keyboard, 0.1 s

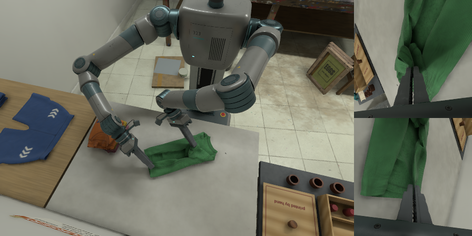R -138 847 263, 60 64 -48, 19 -69 -69, 3. L 62 836 365, 48 70 -52, -52 71 48, 4. Base. Camera 875, -2 85 52, 100 2 0

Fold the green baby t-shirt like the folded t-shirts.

R> r1 z5 L> z4
